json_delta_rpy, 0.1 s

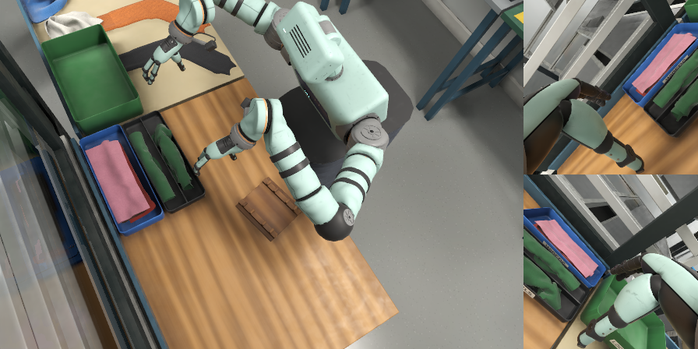R 561 -187 1033, 10 1 -99, 99 6 10, 81, tips 12 -10 103, 18 89 104, 3 89 105. L 564 114 1033, 10 0 -99, -99 8 -10, 81, tips 12 10 103, 18 -89 104, 3 -90 106. Base. Camera 741 506 1938, -27 -31 -91, -87 49 8

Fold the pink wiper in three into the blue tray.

{"done": true}
